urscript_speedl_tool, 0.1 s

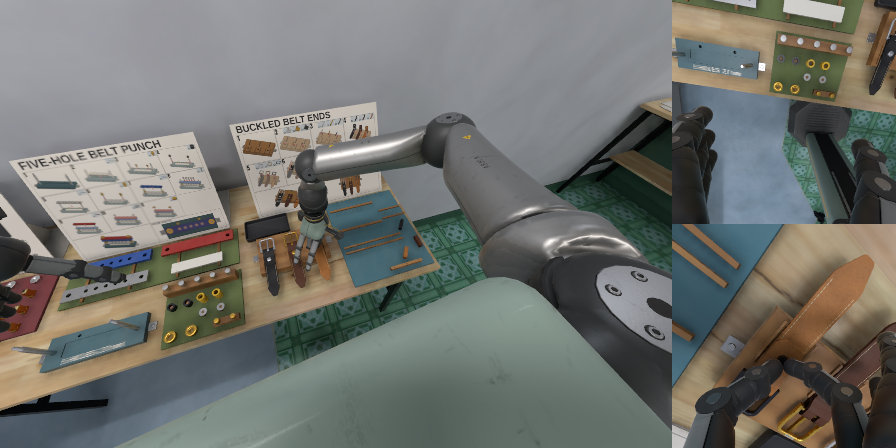R -62 647 385, -2 100 -4, -47 -4 -88, 0, tips 0 -10 144, 23 89 139, 0 7 145, -23 89 139. L -443 357 120, 0 100 0, 93 0 37, 126, tips 0 76 145, 23 -74 147, 0 -74 147, -23 -74 147. Base. Head -22 54. Camera 703, 0 81 59, 100 0 0

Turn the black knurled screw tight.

speedl(in_tool([0.000, 0.000, 0.000, -0.02, -0.05, 2.14]), a=5) # right
rq_move(254) # right
set_thumb([0.000, 0.000, 0.000]) # right
set_index([0.000, 0.000, 0.000]) # right
set_middle([0.000, 0.000, 0.000]) # right
set_ring([0.000, 0.000, 0.000]) # right
speedl(in_tool([0.000, 0.000, 0.000, 0.00, 0.00, 0.00]), a=5) # left
rq_move(0) # left
set_thumb([0.000, 0.000, 0.000]) # left
set_index([0.000, 0.000, 0.000]) # left
set_middle([0.000, 0.000, 0.000]) # left
set_ring([0.000, 0.000, 0.000]) # left
set_base([0.000, 0.000, 0.00])
set_head([0.00, 0.00])
